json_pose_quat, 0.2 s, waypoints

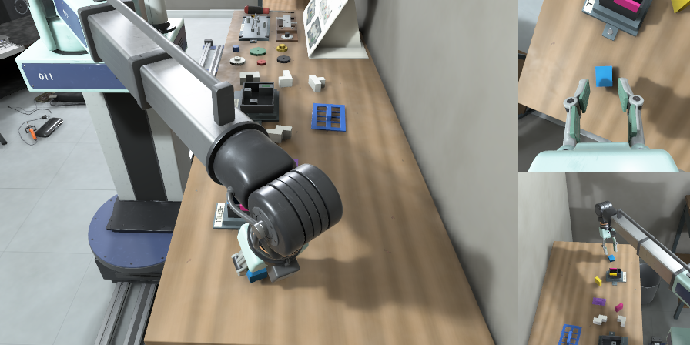R 630 465 53, -40 -19 -90, -44 90 0, 43. Camera 986 490 531, -76 -4 -65, -4 100 -2
{"arm": {"position": [0.630, 0.465, 0.053], "rotation": [0.220, 0.218, -0.950, 0.050], "gripper": 0.043}}

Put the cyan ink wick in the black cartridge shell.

{"arm": {"position": [0.629, 0.465, 0.050], "rotation": [0.219, 0.217, -0.950, 0.050]}}
